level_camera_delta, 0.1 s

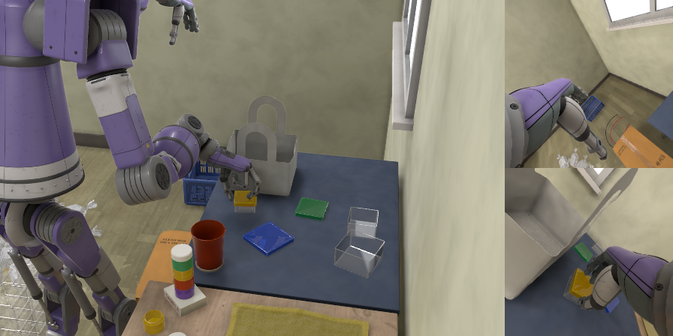R -26 909 1334, 19 96 -21, 97 -22 -9, 39, tips 13 16 124, 25 77 126, 6 64 123, -10 43 57. L -196 606 1700, 0 100 0, -46 0 -89, 96, tips 15 12 123, 21 -106 124, 4 -106 125, -13 -107 122. Camera 958, 0 53 85, 100 0 0

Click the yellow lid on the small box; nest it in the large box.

R516470495499500500488t502500500i499493499m500506502r500500501 L500500500
